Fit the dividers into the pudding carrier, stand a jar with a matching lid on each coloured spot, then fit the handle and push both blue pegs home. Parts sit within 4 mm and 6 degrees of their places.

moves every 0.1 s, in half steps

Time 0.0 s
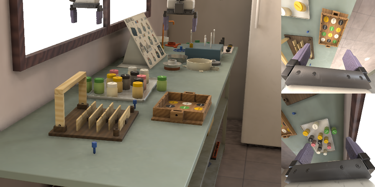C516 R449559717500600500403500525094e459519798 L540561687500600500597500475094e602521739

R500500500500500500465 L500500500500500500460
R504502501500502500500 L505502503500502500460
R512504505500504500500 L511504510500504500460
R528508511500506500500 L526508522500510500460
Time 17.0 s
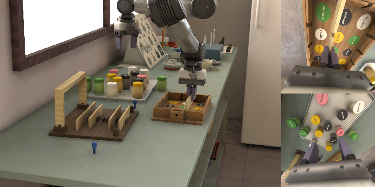C516 R488590751500600500586500551059e567541729 L552624675499600498403500526005e522534613

L499510498
L500510500
L501510502
L500512500
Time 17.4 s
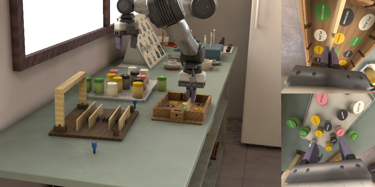C516 R488590751500600500586500551059e567541729 L552626674500600500403500526005e522534614

L499512498
L499512498
L500510500
L500512500
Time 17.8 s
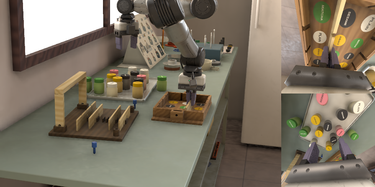C516 R488590751500600500586500551059e567541729 L552629674500600499403500526005e522535616

L500512500
L500510500
L500500500
hold
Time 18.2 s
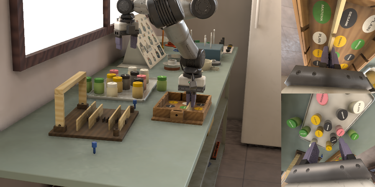C516 R488590751500600500586500551059e567541729 L552630674500600500403500526005e522535616

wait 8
L500500500500500500517
hold
hold
hold
hold
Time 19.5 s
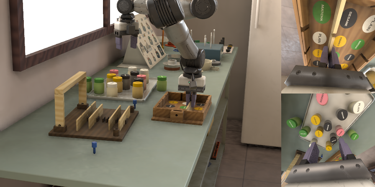C516 R488590751500600500586500551059e567541729 L552630674500600500403500526011e522535616

hold
hold
L500494500
L500484500500500500493
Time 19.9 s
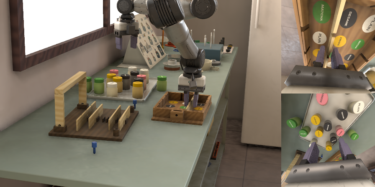C516 R488590751500600500586500551059e567541729 L552630674500600500403500526022e522535616

L498468499
L493452498
L472454489
L446472477501498502500
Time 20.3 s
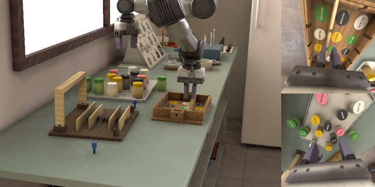C516 R488590751500600500586500551059e567541729 L549621673500600500403500526015e521533609

L419488468501498504500
L405494461501498504500
L398496459501498504500
L396498459501496504500
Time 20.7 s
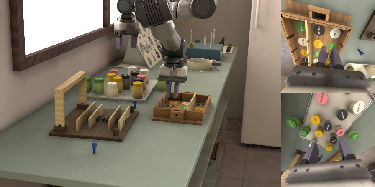C516 R488590751500600500586500551059e567541729 L530619665497600500403497524015e510532597

L398498459501496504500
L398496459502498506500e432488456
L398496459502498506500
L396498459501496504500
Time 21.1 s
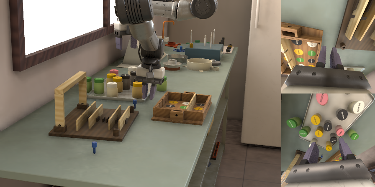C516 R488590751500600500586500551059e567541729 L508618656494600501403494522015e496529587

L398498459501496504500
L398496459501498504500
L398496459501498504500
L396496459501496504500
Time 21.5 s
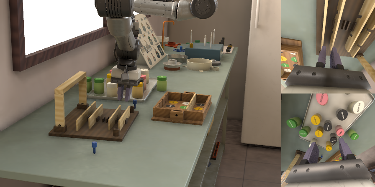C516 R488590751500600500586500551059e567541729 L489618648492600502402492520015e483525579

L400496460501496504500
L402496460501498504500
L415504467501498504500
L432514479
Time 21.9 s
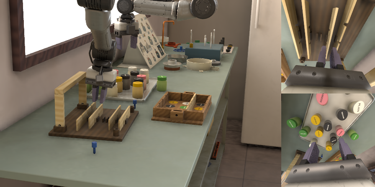C516 R488590750500600500586500551059e567541729 L465617638488599502402488518015e472519575

L456520491
L472520497
L488514501
L498506501
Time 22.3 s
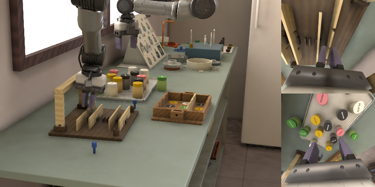C516 R488590751500600500586500551059e567541729 L459621637488599502402488518015e469520576

hold
hold
L500500500
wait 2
L498510501
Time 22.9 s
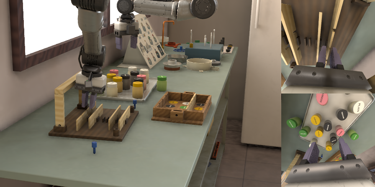C516 R488590751500600500586500551059e567541729 L459621637488599502402488518015e469520576

L498520501
L499530502
L498532501
L498526501
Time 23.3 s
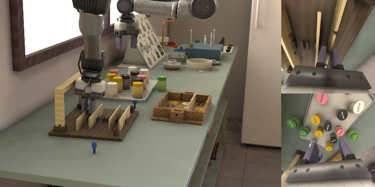C516 R488590751500600501586500551059e567541729 L458627637488599502402488517015e470522579

L498516501
hold
hold
L500500500500500500485
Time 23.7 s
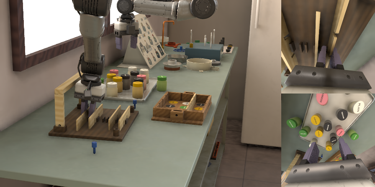C516 R488590751500600500586500551059e567541729 L458629637488599502402488518015e470523581

L500500500
hold
hold
hold
hold
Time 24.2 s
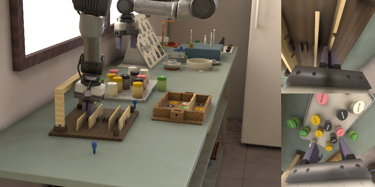C516 R488590751500600500586500551059e567541729 L458629637488599502402488518005e470523581

L502498499
L502490499
L504478499
L505458497
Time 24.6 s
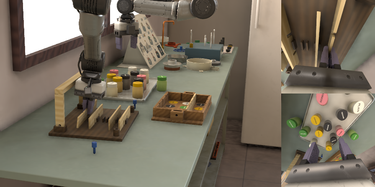C516 R488590751500600500586500551059e567541729 L458626637488599502402488518005e470522579

L508444500
L518444506
L533452514
L557472526498502499500
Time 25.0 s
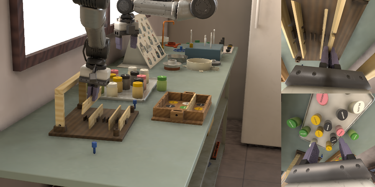C516 R488590751500600500586500551059e567541729 L464614639488599502402488518005e470518574

L576492538497502497500
L591502546497502497500
L595502547499504496500e547532531
L593500548499504496500e547532535
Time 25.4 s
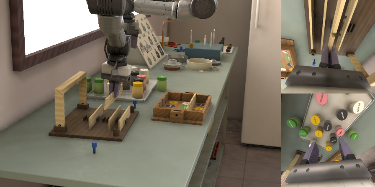C516 R488590751500600500586500551059e567541729 L483614649491600501403491520005e479524579

L593500548497502497500
L598502549497502495500
L598502549498504494500
L593500548499504496500
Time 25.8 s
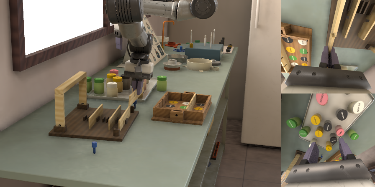C516 R488590751500600501586500551059e567541729 L503615660494600499403495523005e491530588

L595500547497502497500
L596500549497502497500
L596500549499504496500
L593500546499504496500
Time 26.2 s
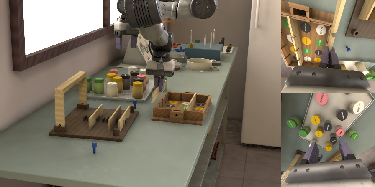C516 R488590751500600501586500551059e567541729 L524615670497600498403497525005e504534598

L588502543497502497500
L569506535497502497500
L550512526
L526518514
